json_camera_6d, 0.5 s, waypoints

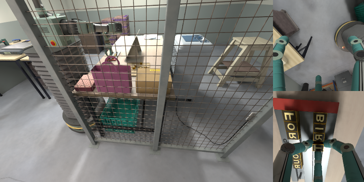R -338 -455 1449, 4 78 63, -83 -32 45, 21, tips 0 -21 146, 18 10 145, -12 5 143. L -1056 -712 1449, 4 78 63, 98 7 -16, 142, tips 0 82 147, 71 -41 147, -71 -41 147. Base. Camera 579, -5 -78 -63
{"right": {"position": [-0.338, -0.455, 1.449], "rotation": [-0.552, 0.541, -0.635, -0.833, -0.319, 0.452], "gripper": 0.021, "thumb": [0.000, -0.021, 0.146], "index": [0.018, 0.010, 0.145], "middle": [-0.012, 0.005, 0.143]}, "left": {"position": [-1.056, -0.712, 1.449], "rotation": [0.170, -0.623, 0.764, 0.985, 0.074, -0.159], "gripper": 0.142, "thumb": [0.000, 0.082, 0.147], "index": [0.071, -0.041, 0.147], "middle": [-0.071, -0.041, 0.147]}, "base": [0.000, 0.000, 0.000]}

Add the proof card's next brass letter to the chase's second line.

{"right": {"position": [-0.339, -0.451, 1.449], "rotation": [-0.552, 0.541, -0.635, -0.833, -0.319, 0.452], "gripper": 0.019, "thumb": [0.000, -0.022, 0.146], "index": [0.018, 0.010, 0.145], "middle": [-0.013, 0.005, 0.144]}, "left": {"position": [-1.056, -0.712, 1.449], "rotation": [0.170, -0.623, 0.764, 0.985, 0.074, -0.158], "gripper": 0.142, "thumb": [0.000, 0.082, 0.147], "index": [0.071, -0.041, 0.147], "middle": [-0.071, -0.041, 0.147]}, "base": [0.000, 0.000, 0.000]}
